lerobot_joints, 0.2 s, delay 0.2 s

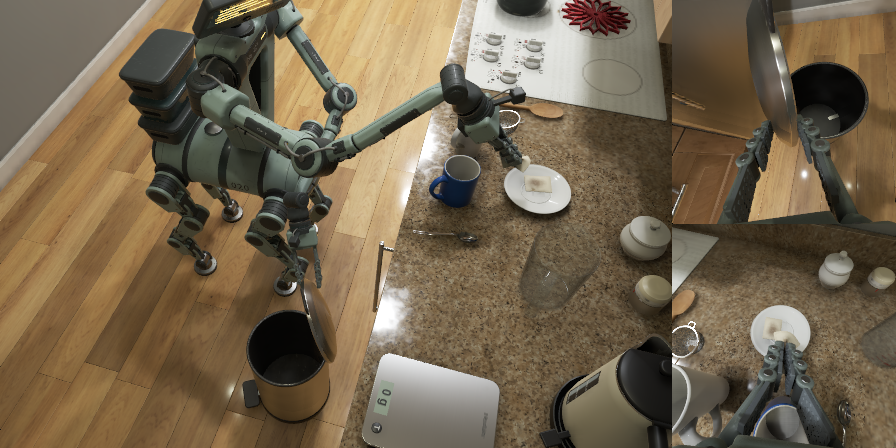R joints 88 26 -36 57 -129 91 11, 811 -259 1040, 62 16 -76, 12 -99 -11, 3. L joints 52 -18 -110 70 -159 45 49, 372 -376 509, 33 -58 -75, -92 -38 -11, 34. Torso joints 249. Camera 680 -1147 1881, -17 58 -80, 96 28 0
{"right_j1.pos": 88.3, "right_j2.pos": 25.6, "right_j3.pos": -36.0, "right_j4.pos": 56.6, "right_j5.pos": -128.5, "right_j6.pos": 90.7, "right_j7.pos": 10.9, "right_grip.pos": 3, "left_j1.pos": 51.7, "left_j2.pos": -18.4, "left_j3.pos": -110.2, "left_j4.pos": 69.6, "left_j5.pos": -159.3, "left_j6.pos": 44.9, "left_j7.pos": 49.2, "left_grip.pos": 30, "t1.pos": 249.0}

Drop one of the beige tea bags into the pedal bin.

{"right_j1.pos": 86.9, "right_j2.pos": 29.4, "right_j3.pos": -31.6, "right_j4.pos": 62.7, "right_j5.pos": -123.9, "right_j6.pos": 94.1, "right_j7.pos": 15.6, "right_grip.pos": 5, "left_j1.pos": 52.2, "left_j2.pos": -18.3, "left_j3.pos": -110.4, "left_j4.pos": 69.3, "left_j5.pos": -157.0, "left_j6.pos": 42.8, "left_j7.pos": 47.4, "left_grip.pos": 18, "t1.pos": 248.9}
